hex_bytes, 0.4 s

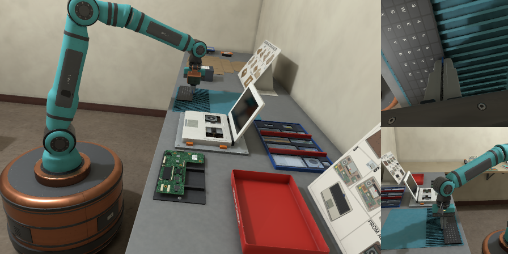R 55 463 1444, 0 100 0, 100 0 -4, 1. Camera 478, 4 43 90, 100 -9 0

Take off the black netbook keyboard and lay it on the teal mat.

7FC7FF7EC800800800CCC
